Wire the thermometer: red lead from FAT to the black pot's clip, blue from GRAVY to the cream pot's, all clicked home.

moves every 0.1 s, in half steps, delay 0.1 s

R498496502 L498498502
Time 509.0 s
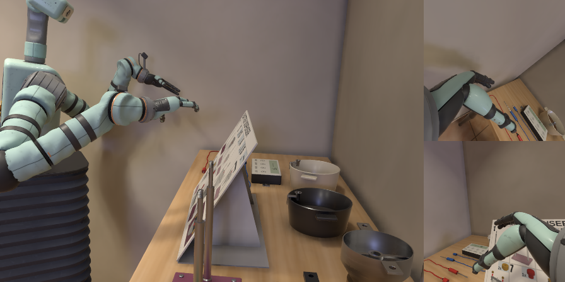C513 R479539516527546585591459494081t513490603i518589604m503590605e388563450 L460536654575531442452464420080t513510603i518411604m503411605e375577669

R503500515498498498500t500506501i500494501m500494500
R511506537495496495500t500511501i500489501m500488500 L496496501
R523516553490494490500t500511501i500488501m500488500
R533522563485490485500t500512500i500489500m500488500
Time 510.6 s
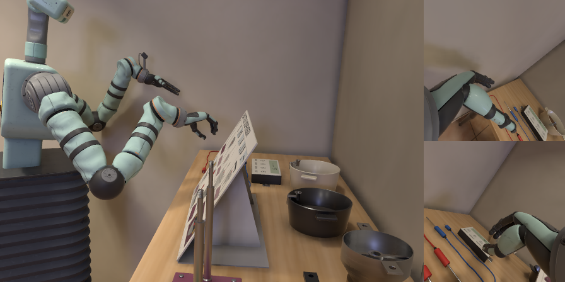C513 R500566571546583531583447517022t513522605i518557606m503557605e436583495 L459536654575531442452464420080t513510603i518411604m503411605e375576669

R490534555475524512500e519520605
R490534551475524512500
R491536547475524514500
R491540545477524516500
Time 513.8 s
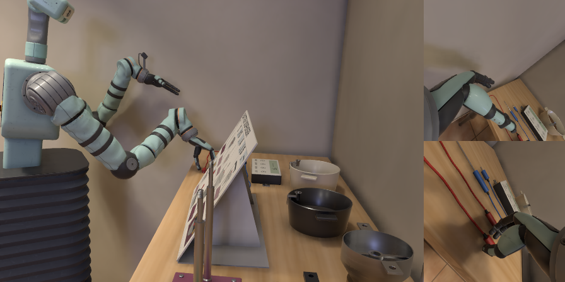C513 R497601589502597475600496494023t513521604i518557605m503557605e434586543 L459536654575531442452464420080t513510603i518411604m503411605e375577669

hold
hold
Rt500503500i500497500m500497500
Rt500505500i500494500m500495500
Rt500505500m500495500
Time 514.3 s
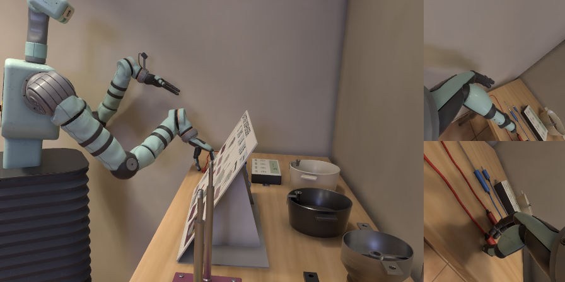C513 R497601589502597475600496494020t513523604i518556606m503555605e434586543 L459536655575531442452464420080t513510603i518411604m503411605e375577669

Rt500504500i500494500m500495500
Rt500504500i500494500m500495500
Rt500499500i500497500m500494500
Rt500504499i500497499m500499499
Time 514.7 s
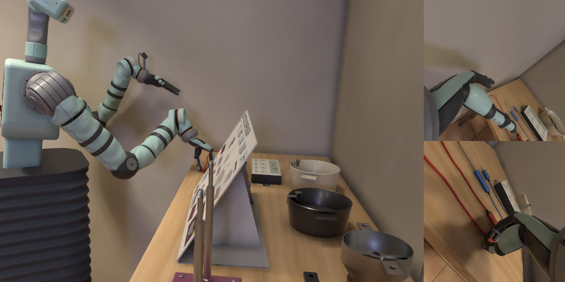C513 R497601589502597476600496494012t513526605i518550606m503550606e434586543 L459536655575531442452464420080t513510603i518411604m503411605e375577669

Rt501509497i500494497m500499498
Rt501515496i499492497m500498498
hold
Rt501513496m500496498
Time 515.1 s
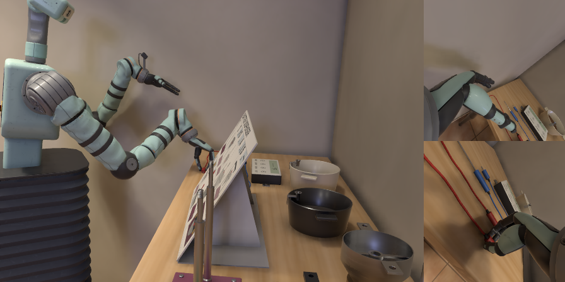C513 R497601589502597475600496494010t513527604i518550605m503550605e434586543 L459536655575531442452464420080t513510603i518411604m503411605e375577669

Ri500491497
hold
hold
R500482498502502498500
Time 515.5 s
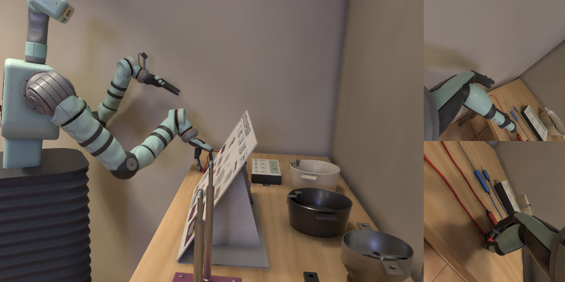C513 R497601589502597475600496494010t513527604i518550606m503550605e434586543 L459536655575531442452464420080t513510603i518411604m503411605e375577669

R503464496507504497500
R510454492518508491500e509494496
R515450487527512487500e511496484
R520452481529514485500
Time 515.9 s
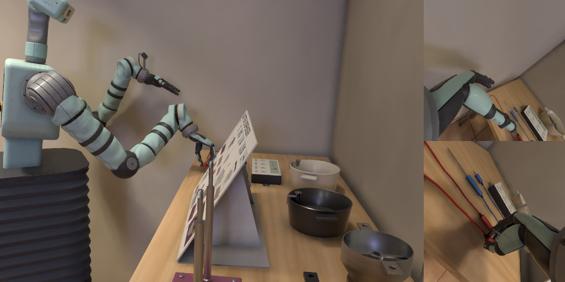C513 R499594588506599485599492489010t513527604i518550606m503550605e435586542 L459536655575531442452464420080t513510603i518411604m503411605e375577669

R524458480530514483500e515498474
R528466481530514483500e517498466
R528470481530514483500e514498468
R528472479532514484500
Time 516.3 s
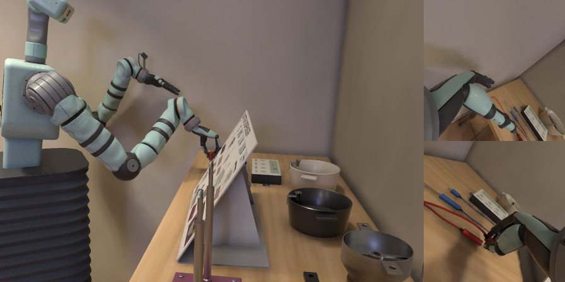C513 R505585585517598506596485476010t513527604i518550606m503550605e437586536 L459536654575531442452464420080t513510603i518411604m503411605e375577669

R530476479532514484500
R530478479530514483500
R530482481530514483500
R530484479532516484500
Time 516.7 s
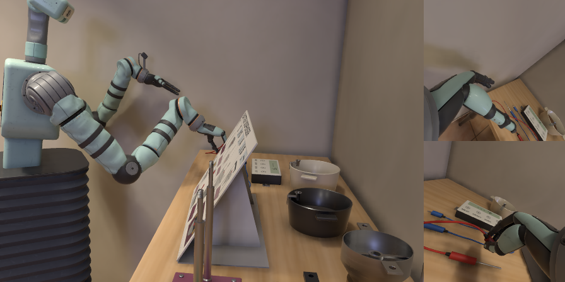C513 R513581581531592526590481461010t513527604i518550606m503550605e438586530 L459536654575531442452464420080t513510603i518411604m503411605e375577669

R530486479532516484500
R532488480532514484500
R532488480530514483500
R532490480530514483500e501500474
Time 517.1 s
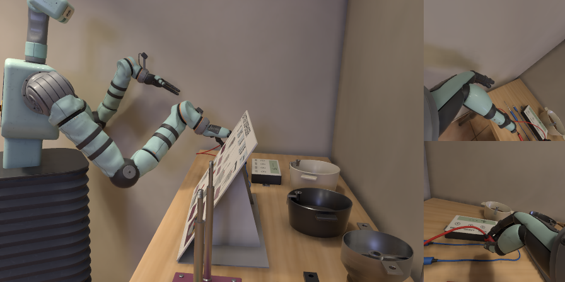C513 R521578578545579542583482447010t513527604i518550606m503550605e438587525 L459536654575531442452464420080t513510603i518411604m503411605e375577669

R532492480532514484500e501500476
R532494480532514484500e499502484
R534496480530514483500
R536498480530514483500
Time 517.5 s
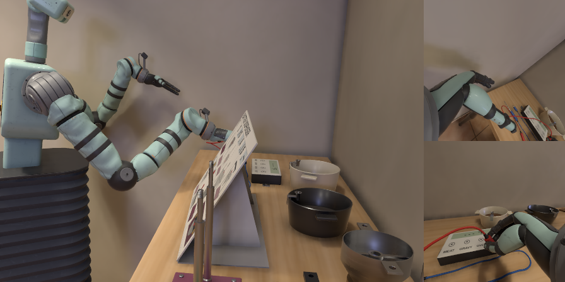C513 R529576574558561553574486434010t513527604i518550606m503550605e437588520 L459536654575531442452464420080t513510603i518411604m503411605e375577669

R536500480532514484500
R539504479532516482500
R541508479530516483500m501497499
R541514477527514485500
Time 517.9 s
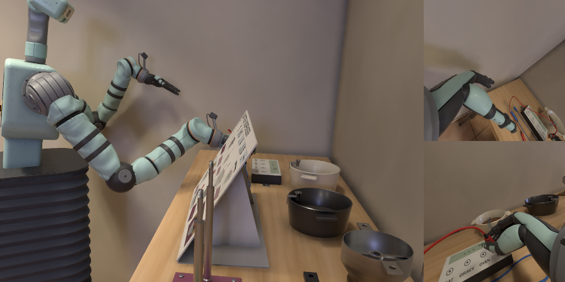C513 R539577570571540558565494424010t513527604i518550606m503550605e437588521 L459536654575531442452464420080t513510603i518411604m503411605e375577669

R539522479523512486500
R527528487514506492500e508494501
R514528492
R505518495
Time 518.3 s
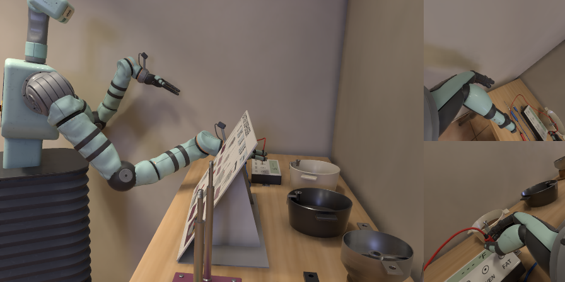C513 R546582566577527558560500420010t513527604i518550606m504550605e437588521 L459536654575531442452464420080t513510603i518411604m503411605e375577669

hold
hold
hold
hold
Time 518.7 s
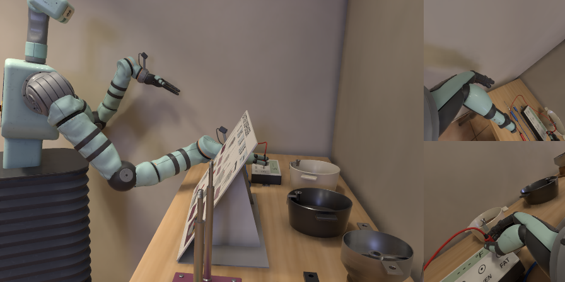C513 R547584566577527558560500420010t513527604i518550606m504550605e437588521 L459536654575531442452464420080t513510603i518411604m503411605e375577669

hold
R498500498506500501500
R497506495512500502500
hold
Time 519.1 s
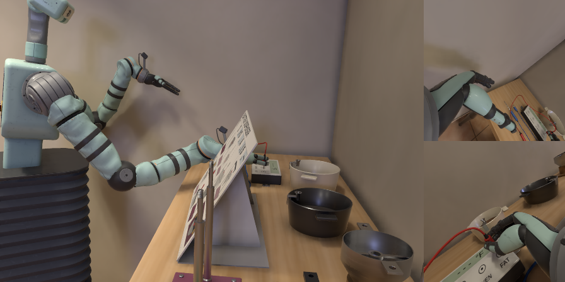C513 R547585565577525559560504420010t513527604i518550606m504550605e437588521 L459536654575531442452464420080t513510603i518411604m503411605e375577669

R498500498
R498500500t503512496
R498502500
R498502500
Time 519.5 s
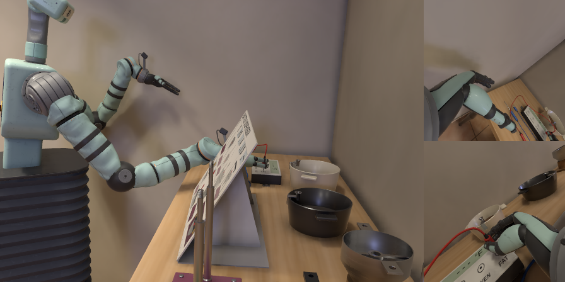C513 R547586565577525559560505420010t513527604i518550606m504550605e437588521 L459536654575531442452464420080t513510603i518411604m503411605e375577669

R498500500502500500500
R496500499
R496502499
R498500500
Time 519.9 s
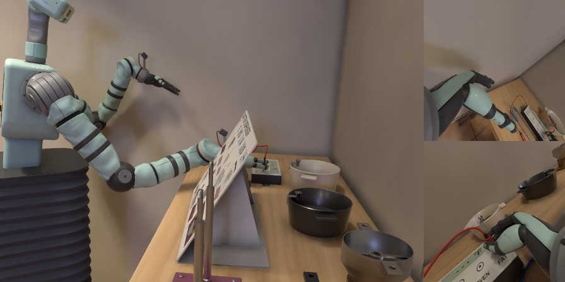C513 R547587565577524559560506420010t513527604i518550606m504550605e436589522 L459536654575531442452464420080t513510603i518411604m503411605e375577669

hold
hold
R498494500
R498490500
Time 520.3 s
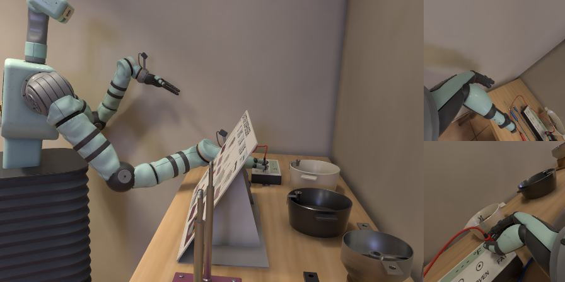C513 R547587565577524559560506420010t514527604i518550606m504550605e436589522 L459536654575531442452464420080t513510603i518411604m503411605e375577669

R498488500
R498486500
hold
hold
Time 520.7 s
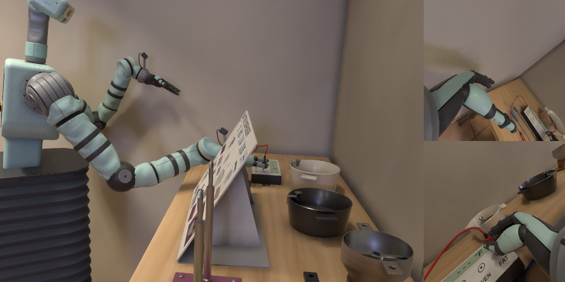C513 R547585565577524559560506420010t514527604i518550606m504550605e437588522 L459536654575531442452464420080t513510603i518411604m503411605e375577669

hold
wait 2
R498498500498500502500
R500500500496500501500
R500500498
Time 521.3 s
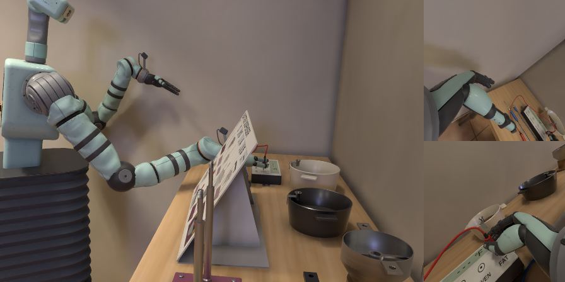C513 R547586565577526559560505420010t514527604i518550606m504550605e437588522 L459536654575531442452464420080t513510603i518411604m503411605e375577669

R498500498
R498502500
R498502500
R498502500
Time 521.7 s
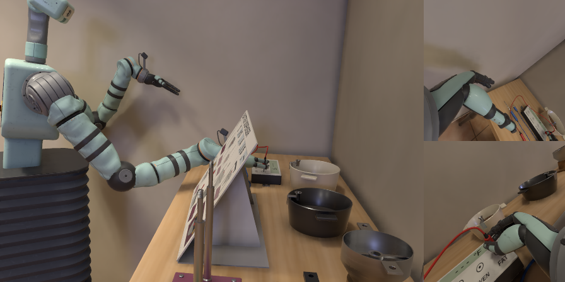C513 R547587565577526559560505420010t514527604i518550606m504550605e437588522 L459536654575531442452464420080t513510603i518411604m503411605e375577669

hold
R496498499
hold
R498498500
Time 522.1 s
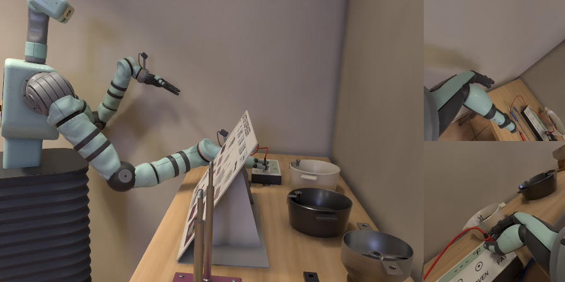C513 R547587565577526559560505420010t514527604i518550606m504550605e437588522 L459536654575531442452464420080t513510603i518411604m503411605e375577669

hold
hold
R496496499498500500500t501516495i499489496m500496499
R494498499498500498500t503526489i498482492m500492497
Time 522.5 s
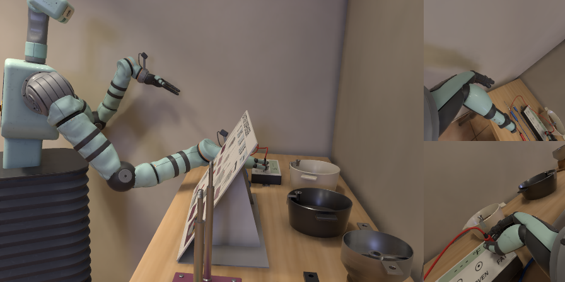C513 R547587565577526558560504420009t513528604i518550606m504550605e437588522 L459536654575531442452464420080t513510603i518411604m503411605e375577669

R496500499t504532483i498477488m500489495
R496502499
R498504502t505532483i501476488m500489495
R497506504
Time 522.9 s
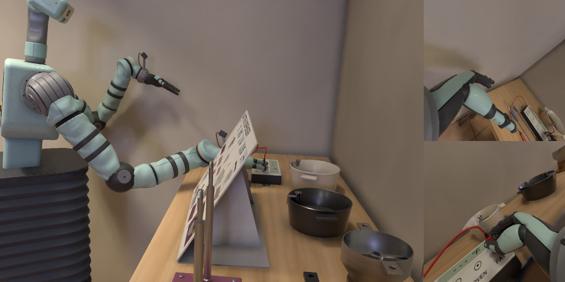C513 R547588565577525558560503420008t514529604i518550606m504550605e436589522 L459536654575531442452464420080t513510603i518411604m503411605e375577669

R497506504t504531483
R498506502
R498506502
R498506502
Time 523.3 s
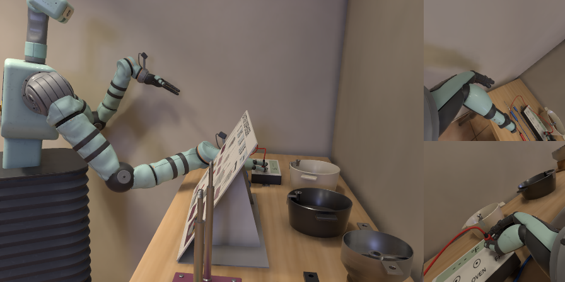C513 R546589565577525558560503420008t514529604i519549606m504550605e436589522 L459536654575531442452464420080t513510603i518411604m503411605e375577669

R498508502
R500510502
R500512502
R500514502
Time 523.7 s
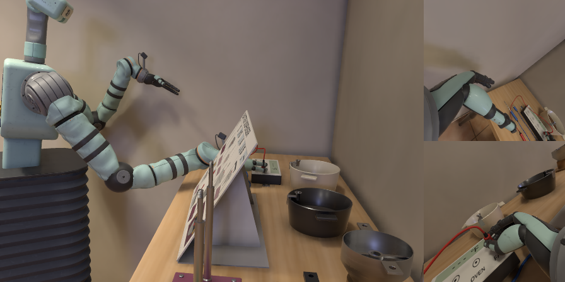C513 R546590565577525558560503420008t515529604i519550606m504550605e436589522 L459536654575531442452464420080t513510603i518411604m503411605e375577669

hold
hold
R500508500t501531484m501488495
R502504500e505496495
R502504500
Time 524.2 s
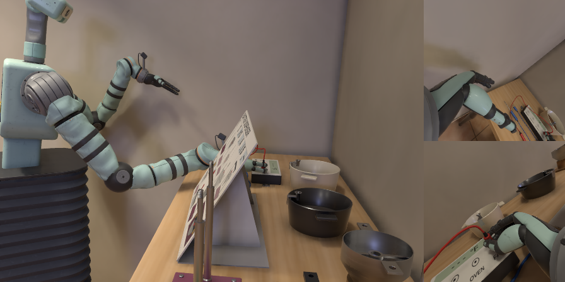C513 R546590565577525558560503420008t516529604i520550606m504550605e436589522 L459536654575531442452464420080t513510603i518411604m503411605e375577669

hold
hold
hold
R498498500t499526487i497479490m499491496
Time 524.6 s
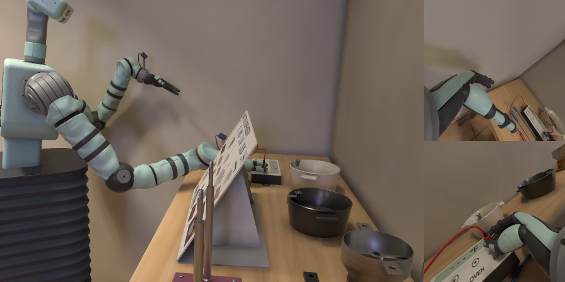C513 R546590565577525558560503420008t516529604i520550606m505550605e436589521 L459536654575531442452464420080t513510603i518411604m503411605e375577669

R496494499500500500500t499518493i497485494m499494498
Rt500506498i499495498m500498499
Rt501500500i502500500m501500500
Rt501499500i501501500m501501500
